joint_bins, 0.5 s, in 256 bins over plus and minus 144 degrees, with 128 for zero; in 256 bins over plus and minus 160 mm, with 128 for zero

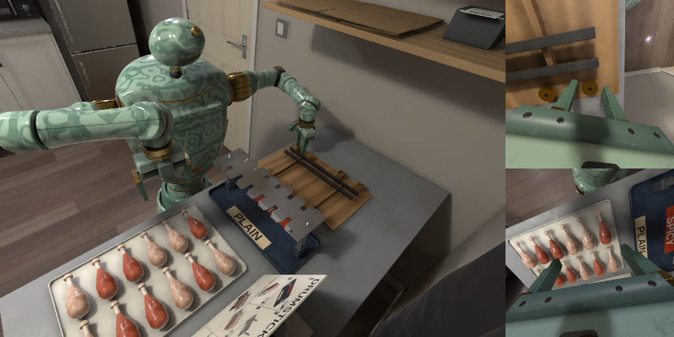R joints 138 44 -103 120 -96 108 -142, 405 -170 237, 0 0 -100, 0 100 0, 110. L joints 123 116 -118 130 -137 109 -126, 278 483 30, 0 0 -100, -96 28 0, 46. Torso joints 243. Base. Camera 905 -268 754, -58 44 -68, 56 82 6

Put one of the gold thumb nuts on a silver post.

128 128 128 128 128 128 128 255 128 128 127 128 128 127 128 14 128 128 128 128
